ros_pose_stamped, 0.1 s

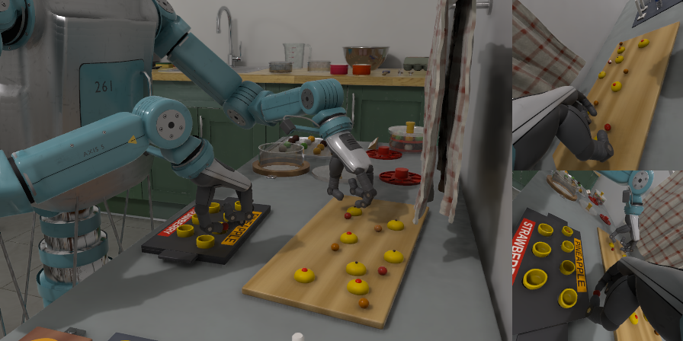R 436 -127 42, 1 0 -100, 61 79 0, 3, tips 17 32 106, 19 56 108, 6 44 71. L 600 76 39, 0 0 -100, -82 57 0, 20, tips 17 -22 106, 17 -71 108, 6 -43 74. Base. Camera 724 -769 346, -33 90 -27, 94 35 -1
right_pose: {position: {x: 0.4356, y: -0.1267, z: 0.0423}, orientation: {x: 0.320, y: 0.947, z: 0.001, w: 0.004}}
right_gripper: {position: 0.0027}
right_thumb: {thumb_x: 0.0173, thumb_y: 0.0322, thumb_z: 0.1063}
right_index: {index_x: 0.0186, index_y: 0.0563, index_z: 0.1076}
right_middle: {middle_x: 0.0061, middle_y: 0.0436, middle_z: 0.0714}
left_pose: {position: {x: 0.5996, y: 0.0763, z: 0.0385}, orientation: {x: -0.461, y: 0.887, z: 0.000, w: 0.000}}
left_gripper: {position: 0.0199}
left_thumb: {thumb_x: 0.0168, thumb_y: -0.0223, thumb_z: 0.1060}
left_index: {index_x: 0.0167, index_y: -0.0711, index_z: 0.1081}
left_middle: {middle_x: 0.0063, middle_y: -0.0434, middle_z: 0.0739}
base: {forward: 0.0000, left: 0.0000, turn_left: 0.000}

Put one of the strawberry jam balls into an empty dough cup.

right_pose: {position: {x: 0.3894, y: -0.1101, z: 0.0410}, orientation: {x: 0.270, y: 0.963, z: 0.001, w: 0.001}}
right_gripper: {position: 0.0018}
right_thumb: {thumb_x: 0.0173, thumb_y: 0.0325, thumb_z: 0.1061}
right_index: {index_x: 0.0186, index_y: 0.0555, index_z: 0.1073}
right_middle: {middle_x: 0.0060, middle_y: 0.0436, middle_z: 0.0718}
left_pose: {position: {x: 0.5992, y: 0.0765, z: 0.0382}, orientation: {x: -0.462, y: 0.887, z: 0.000, w: 0.001}}
left_gripper: {position: 0.0202}
left_thumb: {thumb_x: 0.0170, thumb_y: -0.0224, thumb_z: 0.1061}
left_index: {index_x: 0.0164, index_y: -0.0711, index_z: 0.1080}
left_middle: {middle_x: 0.0063, middle_y: -0.0435, middle_z: 0.0736}
